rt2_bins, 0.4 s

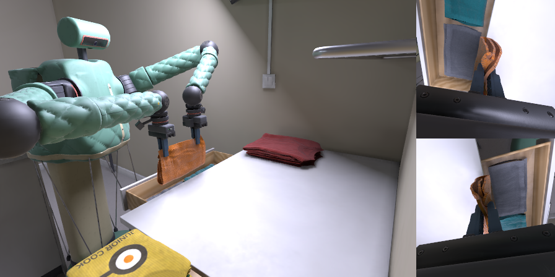R 512 -131 966, 3 -1 -100, -93 37 -3, 9. L 584 44 967, 3 -1 -100, 93 -37 3, 8. Base. Camera 966 -914 1285, -31 91 -29, 95 31 -4

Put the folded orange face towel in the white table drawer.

0 112 127 88 130 132 128 242 113 127 88 130 131 128 245 128 128 128
